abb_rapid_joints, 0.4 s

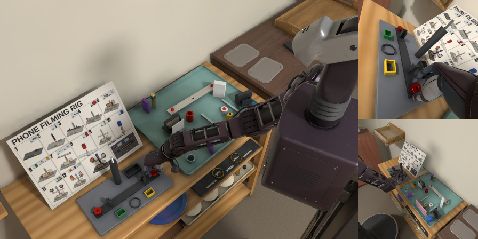R joints 25 15 -48 63 20 -36 17, 510 -56 36, 0 1 -100, 93 38 0, 9, tips 4 24 105, 21 53 106, 6 37 59, -8 34 53, -18 34 47. Torso joints 833. Base. Camera 80 535 1184, 31 -57 -76, -88 -47 -1
MoveAbsJ [24.8,15.4,-47.7,63.0,19.7,-36.1,17.0], vmax, fine, tool0;
g_MoveTo 8.6;
Set_thumb [3.8,23.8,105.2];
Set_index [21.4,52.5,105.5];
Set_middle [5.6,37.3,58.6];
Set_ring [-8.0,34.3,52.7];
Set_little [-18.3,34.1,47.3];
Set_torso [833.0];
Set_base [0.0,0.0,0.0];

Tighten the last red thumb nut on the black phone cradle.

MoveAbsJ [24.8,15.4,-47.7,63.1,19.6,-36.2,17.0], vmax, fine, tool0;
g_MoveTo 0.0;
Set_thumb [17.2,37.0,100.1];
Set_index [15.4,41.5,101.5];
Set_middle [5.6,37.3,57.9];
Set_ring [-8.0,34.3,52.8];
Set_little [-18.2,34.0,47.4];
